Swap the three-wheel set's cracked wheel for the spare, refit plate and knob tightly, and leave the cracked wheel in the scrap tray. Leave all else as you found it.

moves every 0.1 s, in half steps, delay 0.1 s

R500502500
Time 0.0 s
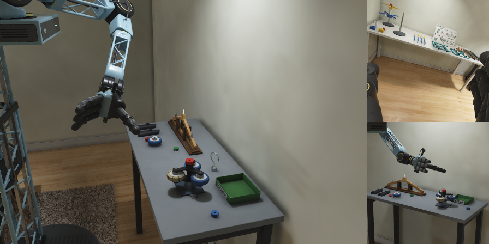C522 R439598483514512402406470483152t500408676i530590678m500590678r470590678e424526646

Re507480498
Re526462486
Re538450481
Re543448472
Re544448468
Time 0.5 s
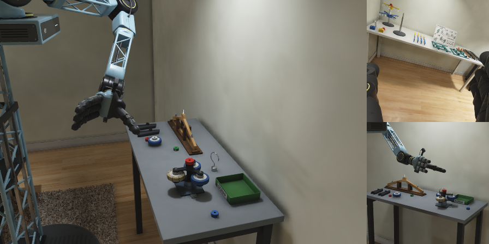C522 R439598483514512402406470483152t500408676i530590678m500590678r470590678e432520641

Re546442466
Re541448465
Re543446461
Re543446458
R501502499e545444449
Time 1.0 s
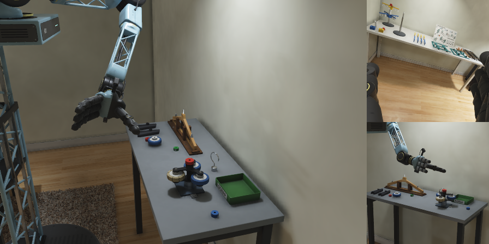C522 R439598483514512402406470483152t500408676i530590678m500590678r470590678e443509631

Re541448451
Re541446448
Re539444446
Re537450444
Re535452440
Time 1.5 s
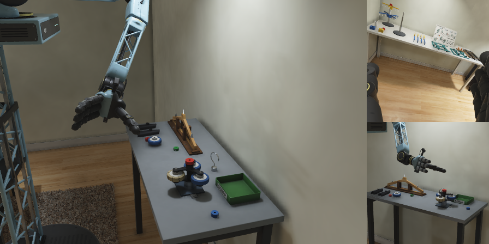C522 R439598483514512402406470483152t500408676i530590678m500590678r470590678e454500617

Re535450437
Re532450437
Re528454438
Re528456433
Re525460433
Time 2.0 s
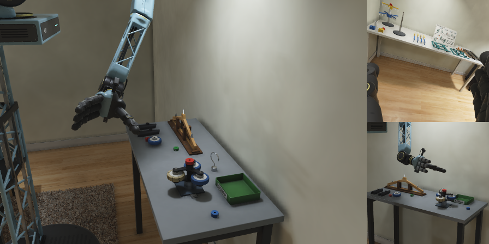C522 R439599483514512402406470483152t500408676i530590678m500590678r470590678e463493600

Re523460429
Re521464429
Re519462427
Re516466427
Re513470427
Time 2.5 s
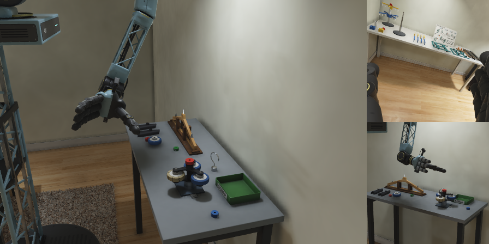C522 R439599483514512402406470483152t500408676i530590678m500590678r470590678e469488581

Re512468426
Re509472429
hold
Re499482480
hold
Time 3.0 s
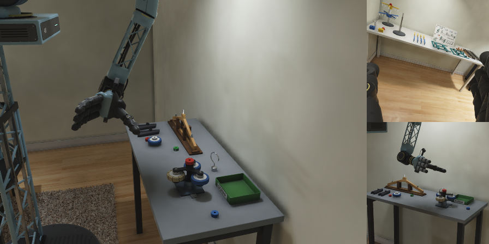C522 R439599483514512402406470483152t500408676i530590678m500590678r470590678e471486568

hold
R500502497
hold
Ri500502499r500502499
Ri500510495r500510495
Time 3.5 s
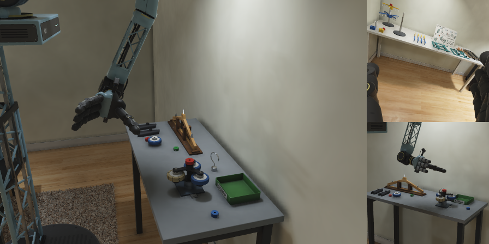C522 R439599483514512402406470483152t500408676i530591678m500590678r470591678e471486567

Ri500520490r500520490
Ri500523487r500523487
Ri500524484r500524484
hold
Ri500509492r500509492
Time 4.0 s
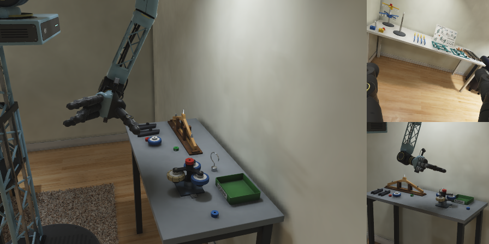C522 R439599483514512402406470483152t500407676i530622660m500590678r470622660e471486567

Ri500503497r500503497
Ri500502498r500502498
R510504507501506487500t500503500i500503497m500497500r500503497
R530510518504520460500t500507500m500494500
R548518528507536435500t500509500m500491500e496450475
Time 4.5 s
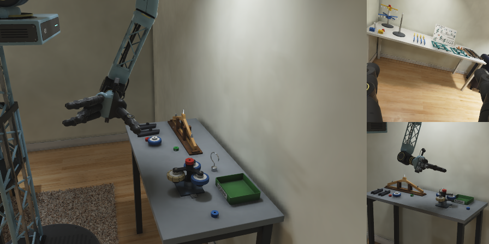C522 R441599485510512401402481488152t500411676i530621660m500587679r470621660e471484567

R559520534506546418500t500510500m500490500e496446463
R559520534503552409500t500510499m500490499e495452468
R558520532499554405500t500508499m500490499e495458470
R555518532494554404500t500507500m500490500e495462473
R550518528490554405500t500506500m500490500e495464473
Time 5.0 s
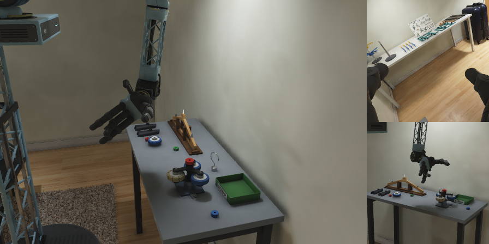C522 R455604493476518405423557530122t500425676i530621661m500570678r470621661e471478559

R546518524486556407500t500507500m500489500
R546516524483558410500t500507500m500489500
R546516524479560411500t500508499m500489500
R543516524476560414500t500508499m500489500e495472482
R540516521472562416500t500509500m500490500
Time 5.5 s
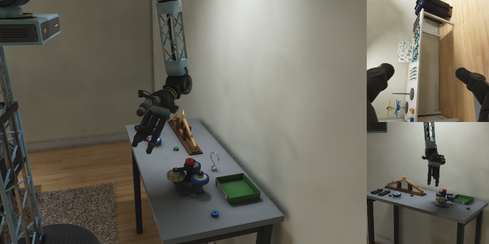C522 R466608500450533420507594534095t500435676i530621661m500553678r470621661e471476555

R539514520471566417500t500509500m500495500
R539514520469568419500t500509500m500496500
R540516521468570423500t500509500
R537516522467572427500t500509500
R536516520465576429500t500503500i500503497m500491499r500503497e491464486
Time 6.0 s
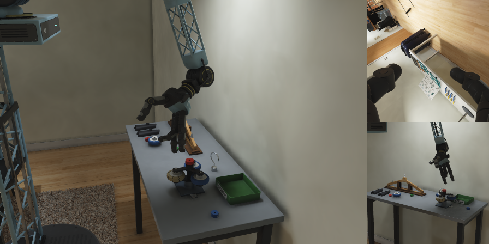C522 R476612506438553442573565482077t500447676i530621661m500547678r470621661e470473554

R536516520465578432500i500504496m500499500r500504496
R536516520466580435500t500502500m500502500
R536516520466584437500t500503500i500503497r500503497
R535518522466586440500
R535518522469588443500i500503497r500503497
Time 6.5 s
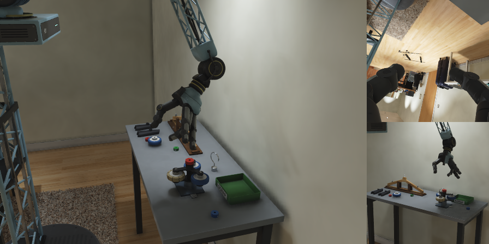C522 R485616512442574467556507417073t500450676i530619662m500546678r470619662e469468553

R535520522469590446500i500503497r500503497e487458499
R535520522472592448500i500503497r500506494
R535522522473594453500i500503497
R536522523475596454500
R537526524479598455500i500505496
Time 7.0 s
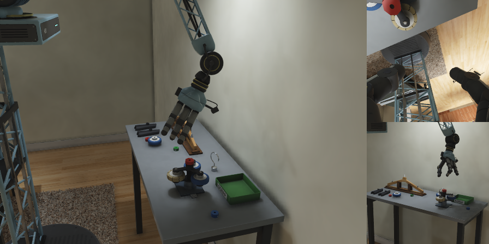C522 R495622519459590487472474407073t500451676i530616665m500547678r470619662e467464555

R536528526482600458500
R538532527485600461500i500506495
R538538527486602462500i500505496
R538544527490602463500i500505496
R530548523495594468500e498494493
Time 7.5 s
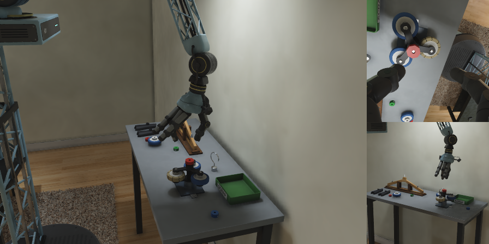C522 R506630526486599498405486471072t500451676i530623659m500547678r470619662e467464559

R523548516498576473500e501498482
R513540510499552480500
R504522504501526490500i500502498
R500508503
hold
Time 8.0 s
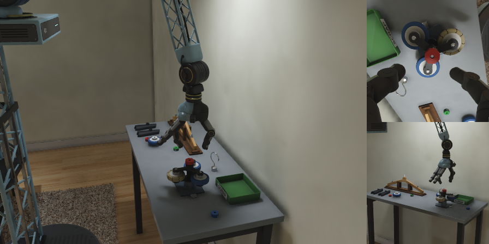C522 R509638528500600500401500513072t500451676i530623659m500547678r470619662e468466555

Ri500503497
hold
hold
R500504500
hold
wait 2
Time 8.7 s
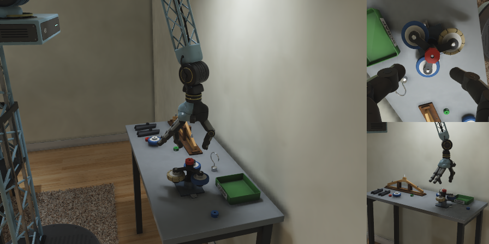C522 R509638528500600500401500512072t500451676i530623659m500547678r470619662e468466555

R491520497t500501500i500502498m500499500
R487536496499498499500t500505500m500495500
R487548493t500508500m500492500
R493546496500498500500t500511500m500489500
R494548497t500512500m500489500
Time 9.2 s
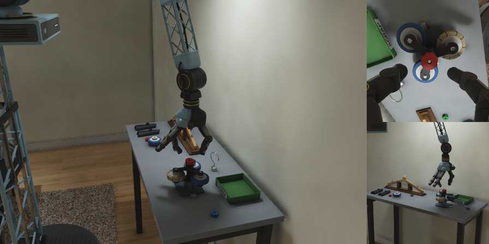C522 R507646527500600500401500511059t500458676i530622660m500539678r470619662e470472552

R499548499t500512500m500488500
R500542500t500512500m500488500
R500532500t500505500m500497500
R500518500t500507498i500502498m500491498r500504496
Rt500514495i500499501m500479493r500501499
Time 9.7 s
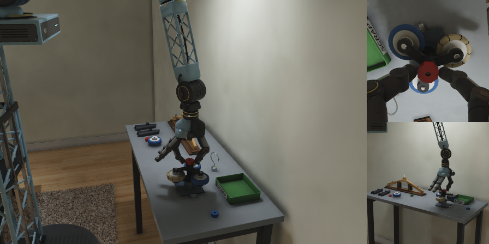C522 R507655527500600500401500510032t500471676i530621660m500526677r470619662e471480551

R500502500t500522492i500495504m500469487r500498502
R500502500t500521492i500493506m500468486r500495504
Rt500522492i500492506m500468486r500495504
Ri500492506r500494504
Rt500521492i500493505r500495503
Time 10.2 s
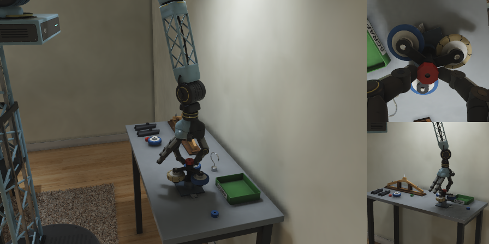C522 R507655527500600500401500511027t500474675i530612667m500524677r470611668e471480551

R500502500500492500500
R500502500500454500500
R500500500500410500500
R500500500500388500500t500520493m500469487r500505497
R500500500500384500500
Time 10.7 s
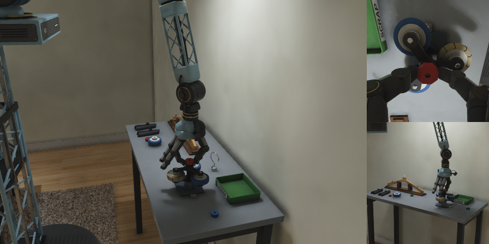C522 R507655527500600500408500460027t500474675i530608671m500524677r470603673e471479545

R500500500500382500500
R500500500500382500500e491476448
R500500500500384500500
R499500499500384500500
R499500499500384500500t500519493m500470487
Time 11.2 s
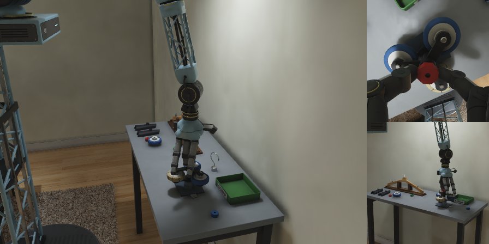C522 R507655527500600499489499401027t500473675i530608671m500523677r470608670e470478535

R500500500501384501500
R499500499501384501500m500471488
R499500499500384500500
R499500499500384500500t500518493m500472488
R499500499500384500500
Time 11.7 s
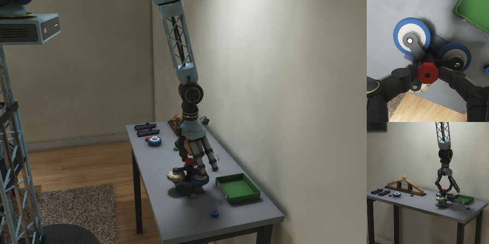C522 R507655527501600500580499440027t500474675i530608671m500524677r470608670e469479525

R499500499499384501500e484488447
R500500497499384501500
R500500497499384501500
R500500497501386501500
R500500497501388501500
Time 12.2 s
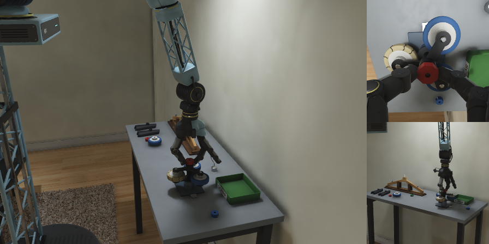C522 R507655527500600500592500539027t500474675i530608671m500524677r470608670e465481512

R500500497500392500500
R500500497500398500500
R500500497499402501500
R500500497499404501500e479502450
R500500497499404501500e476504447
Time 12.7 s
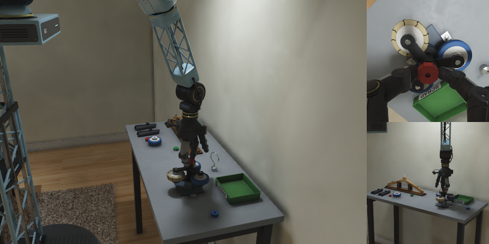C522 R507655528500600500525500597027t500474675i530608671m500524677r470608670e461485499

R500500497500406500500e474506446
R500500497500410500500
R500500497500412500500e482498467
R500500497499412501500e484498471
R500498497499410501500
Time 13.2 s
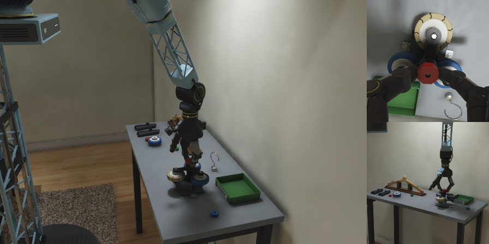C522 R507655527500600500446500584027t500474675i530608671m500524677r470608670e457491489

R500500497500410500500e485496475
R500500497500412500500e484496474
R500498497499414499500
R500500497499414499500e490490485
R501500499500414500500
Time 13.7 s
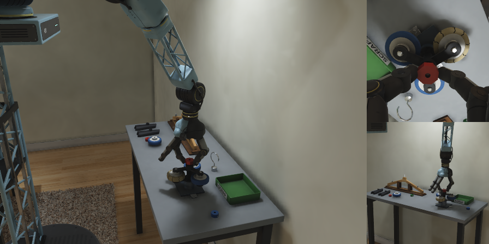C522 R507655527500600500402500521027t500474675i530608671m500524677r470608670e454494484

R500498497499414501500e487496479
R500498497500414500500
R500500497500414500500e485498478
R500498497500416500500e484498476
R500498497500436500500
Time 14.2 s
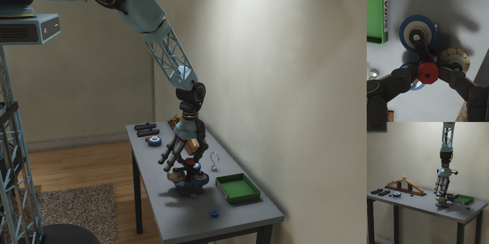C522 R507654527500600500415500447027t500473675i530608671m500524677r470608670e451498480

R500500497500468500500
hold
hold
R500498500500504500500t500513496m500479492
R500498503500506500500t500504499m500494498e497482497
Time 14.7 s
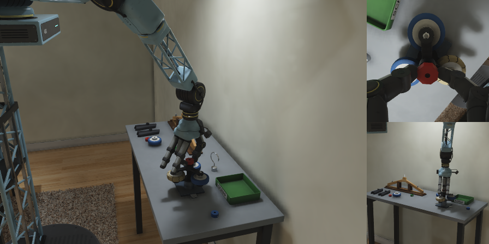C522 R507654527500600500424500435027t500473675i530608671m500524677r470608670e451498479

Rt500499500m500501500e497482497
R500500503500504500500
Rt500499500
R499502501500508500500m500500499
R499502501500536500500t500497500m500502500e519456532
